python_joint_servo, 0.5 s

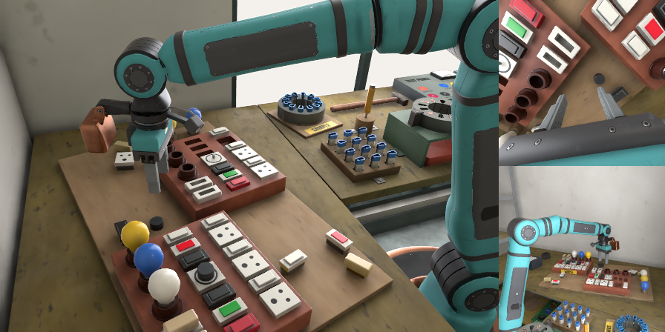R joints 15 11 92 0 77 4, 744 -185 103, 0 -1 -100, 32 95 -1, 58. Base. Camera 747 477 568, -23 -80 -56, -97 25 3
arm.servo_j([0.262, 0.199, 1.607, -0.006, 1.335, 0.064])
arm.gripper.move(0.058)
base.move(0.000, 0.000, 0.000)

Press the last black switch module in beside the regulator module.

arm.servo_j([0.160, 0.307, 1.513, 0.000, 1.318, -0.384])
